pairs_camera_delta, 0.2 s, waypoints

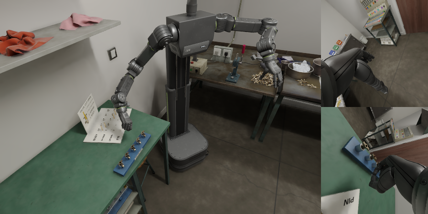R -213 145 1089, -22 91 36, 74 39 -54, 0, tips 15 32 90, 16 45 92, 5 37 55, -8 35 50, -18 34 45. L 612 -142 1000, 6 77 64, -44 -55 71, 81, tips 13 10 103, 18 -89 104, 3 -90 105, -11 -90 102, -24 -88 86. Base. Camera 880, -6 -77 -64

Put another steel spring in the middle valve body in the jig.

R: position x=+25 y=+36 z=-58 rotation rx=-6.0 ry=-5.5 rz=+0.9 thumb thumb_x=+1 thumb_y=+2 thumb_z=-1 index index_x=+1 index_y=-3 index_z=-2 middle middle_x=+0 middle_y=+0 middle_z=+0 ring ring_x=+0 ring_y=+0 ring_z=+0 little little_x=+0 little_y=+0 little_z=+0 | L: position x=+0 y=+0 z=+0 rotation rx=-0.1 ry=+0.0 rz=+0.0 | base forward=+0 left=+0 turn_left=+0.0
